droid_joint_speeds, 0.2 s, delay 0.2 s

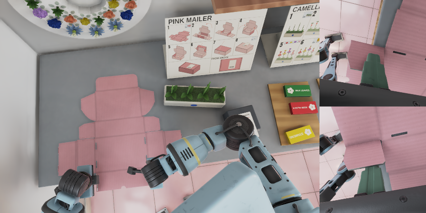R joints 90 12 -91 106 66 -91 23, 362 18 60, 0 0 -100, 95 -31 0, 0. L joints 60 44 -45 111 57 -104 -61, 445 259 65, -1 0 -100, 95 -32 -1, 0. Torso joints 435. Base. Camera 369 -1 1015, 24 -12 -96, -43 -90 0

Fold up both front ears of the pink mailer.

[-0.05, -0.02, -0.04, -0.06, -0.06, 0.05, -0.02, 1.00, -0.07, -0.20, -0.16, 0.06, -0.19, 0.01, 0.22, 1.00, 0.000, 0.000, 0.000, 0.00]
